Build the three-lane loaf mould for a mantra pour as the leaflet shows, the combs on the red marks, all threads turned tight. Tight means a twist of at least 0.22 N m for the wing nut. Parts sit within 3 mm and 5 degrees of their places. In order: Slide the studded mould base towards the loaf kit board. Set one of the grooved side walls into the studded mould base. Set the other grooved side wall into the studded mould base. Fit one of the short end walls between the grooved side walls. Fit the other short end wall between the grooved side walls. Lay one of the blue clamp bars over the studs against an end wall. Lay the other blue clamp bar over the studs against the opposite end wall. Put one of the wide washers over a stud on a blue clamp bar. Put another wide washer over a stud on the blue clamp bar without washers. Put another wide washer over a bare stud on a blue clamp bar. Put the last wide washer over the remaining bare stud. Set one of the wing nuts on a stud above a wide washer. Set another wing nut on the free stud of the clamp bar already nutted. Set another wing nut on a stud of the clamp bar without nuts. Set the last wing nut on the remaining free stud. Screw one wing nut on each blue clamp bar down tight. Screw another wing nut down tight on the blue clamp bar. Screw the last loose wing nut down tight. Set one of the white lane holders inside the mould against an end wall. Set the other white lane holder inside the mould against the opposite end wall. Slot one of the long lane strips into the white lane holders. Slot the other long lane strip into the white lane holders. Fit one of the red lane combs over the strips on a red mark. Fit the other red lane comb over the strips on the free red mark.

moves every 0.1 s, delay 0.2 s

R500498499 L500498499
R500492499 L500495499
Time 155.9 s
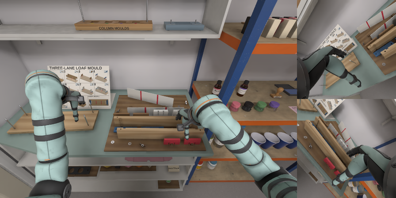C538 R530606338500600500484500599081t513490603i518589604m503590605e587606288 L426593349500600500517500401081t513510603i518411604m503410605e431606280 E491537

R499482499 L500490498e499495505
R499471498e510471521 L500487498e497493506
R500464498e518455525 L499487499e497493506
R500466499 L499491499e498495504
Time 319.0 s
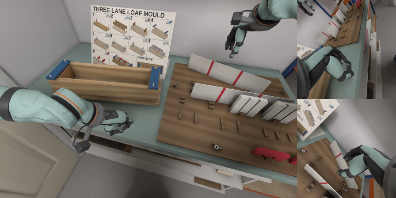C550 R564559353500600500517500598036t512515604i518564605m503564605e611529276 L473603303500600500414500449005t515474591i516450591m505463557e382540280 E500540

L498476500
L492464503500499500500
L485457509
L473462518500498500500
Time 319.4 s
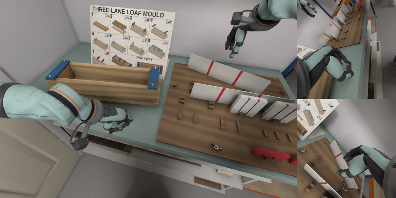C550 R564559353500600500517500598036t512515604i518564605m503564605e611529276 L472596303500600500414500449005t515474591i516450591m505463557e381533277 E500540

L461473527500496500500
L453485532500495500500t500496499i500504499
L450494534500495500500m500499499
L449499534500496500500t500495498i500505498m500499498
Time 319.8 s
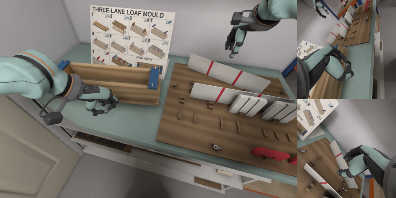C550 R564559353500600500517500598036t512515604i518564605m503564605e611529277 L459582313500600500416500445005t515474591i516450591m505463557e374527265 E500540

L450499534500496501500
L451499534501495501500m500500498
L450499534501495501500m500500498
L450499534500495501500
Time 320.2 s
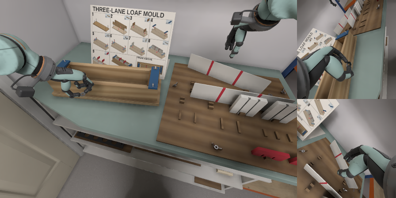C550 R564559353500600500517500598036t512515604i518564605m503564605e611529276 L436582328501600499420500440006t515474591i515450592m505462555e371529259 E500540

L450499534500495501500e504505511
L451500534501495501500e506505515
L452499534501496502500
L457499530501496502500
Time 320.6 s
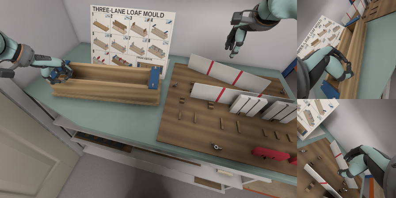C550 R564558353500600500517500598036t512515604i518564605m503564605e611529276 L414582344501600499425500434006t515474591i515450592m505462553e371532262 E500540

L464500525501496501500
L477506516
L489510508500499501500
L497507502
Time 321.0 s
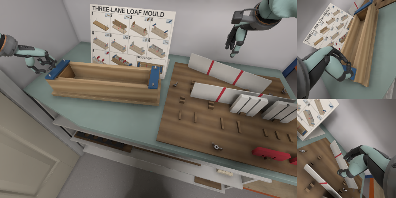C550 R564558352500600500517500598036t512515604i518564605m503564605e612529276 L396582356501600500429501430006t515474591i515450592m505463553e375535269 E500540

Li501504498
Lt500497498i501503498m500500501
L501499499t500497499m500500502
L501499499m500500503
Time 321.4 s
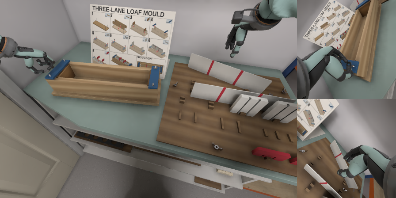C550 R564558352500600500517500598036t512515604i518564605m503564605e612529276 L394585357500600500429500429006t515474591i515450592m505463553e375537270 E500540

hold
hold
hold
hold
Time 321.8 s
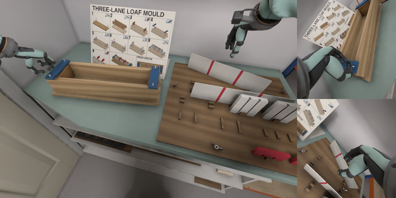C550 R564558352500600500517500598036t512515604i518564605m503564605e611529276 L394585358500600500429500429006t515475591i516450591m505463556e375537270 E500540

L501503499
L500507500
L500507500
L501506499
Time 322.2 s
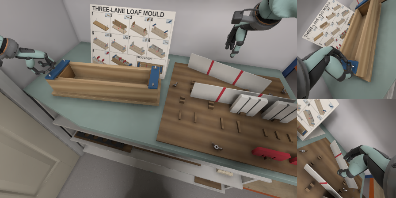C550 R564558352500600500517500598036t512515604i518564605m503564605e611529276 L394587358500600500429500429006t515475591i516450591m505462556e375538270 E500540

L501504498
L500502498t500496498i500503499
L500501499
hold
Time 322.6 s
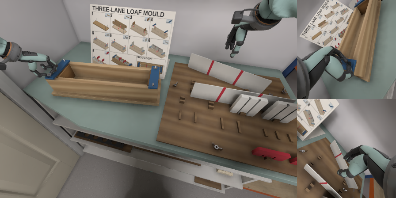C550 R564558352500600500517500598036t512515604i518564605m503564605e611529276 L394589358500600500429500429006t515475591i515450591m505462556e375539270 E500540

L501498499
hold
hold
hold
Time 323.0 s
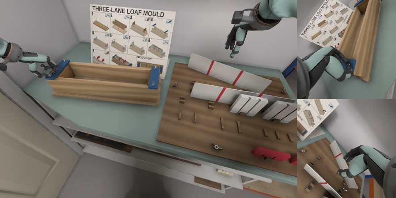C550 R564558352500600500517500598036t512515604i518564605m503564605e611529276 L394590358500600500429500429006t515474591i515450592m505462556e375539270 E500540

L501502499
L501505499
L500504499m500500499
hold
Lt501495499i501504498
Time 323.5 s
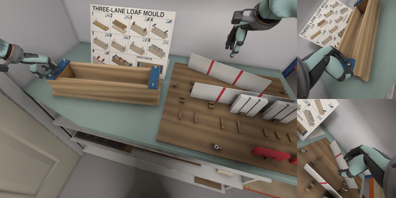C550 R564558352500600500517500598036t512515604i518564605m503564605e611529276 L394591358500600500429500429006t514475590i515450592m505463556e375539271 E500540

hold
Lt500496499
Lt500499499i500501499
Lt500501500i500499500
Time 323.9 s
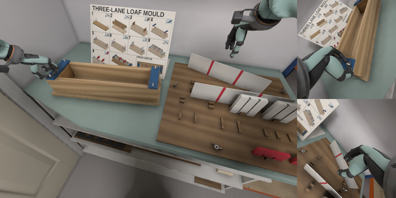C550 R564558352500600500517500598036t512515604i518564605m503564605e611529276 L394592358500600500429500429006t515474591i515450592m505463555e375540271 E500540

Lt500502500
Lt500503500i500497500
L501498498t499504500i499497500
Lt499506501i499493500m500500501
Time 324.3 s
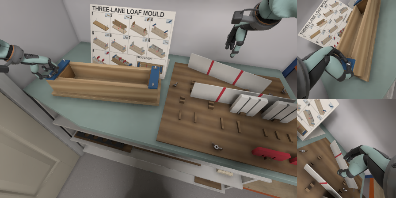C550 R564558352500600500517500598036t512515604i518564605m503564605e611529276 L394592358500600500429500429008t515476591i515449592m505463555e375540271 E500540

Lt499504500i499493500m500501504
Lm500500505
Lm500500505
hold
